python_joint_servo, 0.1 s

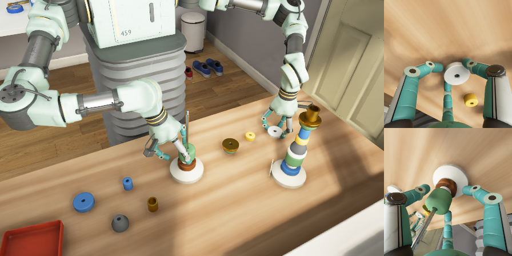R joints 73 30 -87 112 -134 81 50, 463 -21 88, 13 35 -93, -98 -12 -18, 71, tips 0 -48 147, 35 20 147, -36 21 147. L joints 74 62 -97 98 -125 83 6, 454 390 14, 0 0 -100, 99 -15 0, 46, tips 0 39 146, 18 -10 143, -28 -17 146. Torso joints 367. Camera 991 -264 724, -65 35 -68, 46 89 2
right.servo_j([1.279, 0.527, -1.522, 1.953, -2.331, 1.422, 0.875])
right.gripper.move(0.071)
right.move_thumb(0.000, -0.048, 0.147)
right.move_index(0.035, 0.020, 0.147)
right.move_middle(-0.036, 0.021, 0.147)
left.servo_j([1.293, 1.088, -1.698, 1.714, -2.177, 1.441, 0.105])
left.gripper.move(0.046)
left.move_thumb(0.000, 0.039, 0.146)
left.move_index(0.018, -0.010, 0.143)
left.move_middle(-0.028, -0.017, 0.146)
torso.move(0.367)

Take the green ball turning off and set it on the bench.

right.servo_j([1.272, 0.514, -1.524, 1.942, -2.343, 1.414, 0.881])
right.gripper.move(0.054)
right.move_thumb(0.000, -0.036, 0.147)
right.move_index(0.031, 0.018, 0.147)
right.move_middle(-0.030, 0.017, 0.147)
left.servo_j([1.287, 1.086, -1.699, 1.711, -2.180, 1.435, 0.108])
left.gripper.move(0.030)
left.move_thumb(0.000, 0.031, 0.144)
left.move_middle(-0.021, -0.006, 0.143)
